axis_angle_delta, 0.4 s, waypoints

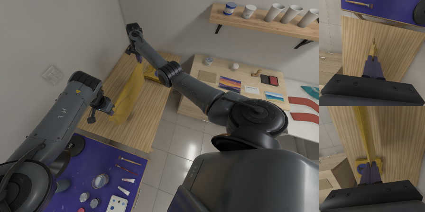R 671 -498 341, -1 0 -100, 96 27 -1, 5. L 553 -80 340, 1 0 -100, 96 27 1, 4. Base. Head -56 65. Camera 194 -50 910, 24 -35 -90, -83 -56 0

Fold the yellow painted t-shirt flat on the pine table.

right position: 0.0 -0.1 3.8; rotation: -0.09 -0.81 -0.58 0.1; gripper: 0.4
left position: 0.0 0.0 3.8; gripper: 0.1
base: 0.0 0.0 0.0
